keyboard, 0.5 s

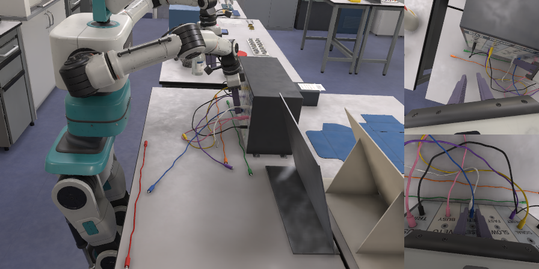R 175 635 1372, 24 96 14, -3 -14 99, 21. L 66 521 1558, 13 99 6, 45 0 -89, 30. Base. Camera 1593, 3 48 87, 100 -5 0

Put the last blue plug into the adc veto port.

R> a15 r57 s5 k1 q3 j2
